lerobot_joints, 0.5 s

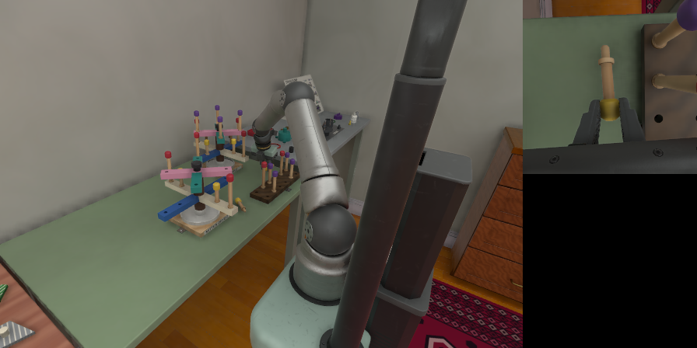R joints 45 47 6 79 -22 45 60, 509 -469 49, 2 -27 -96, -100 -6 -1, 21. Torso joints 463. Base. Camera -98 526 618, 48 -75 -46, -83 -55 4
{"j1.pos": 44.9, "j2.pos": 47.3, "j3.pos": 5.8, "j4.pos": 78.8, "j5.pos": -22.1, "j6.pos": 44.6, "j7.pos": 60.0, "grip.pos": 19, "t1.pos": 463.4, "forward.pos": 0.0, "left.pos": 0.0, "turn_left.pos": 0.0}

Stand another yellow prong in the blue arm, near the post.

{"j1.pos": 52.6, "j2.pos": 42.4, "j3.pos": 17.2, "j4.pos": 77.2, "j5.pos": -7.8, "j6.pos": 65.2, "j7.pos": 51.5, "grip.pos": 0, "t1.pos": 464.2, "forward.pos": 0.0, "left.pos": 0.1, "turn_left.pos": 0.0}
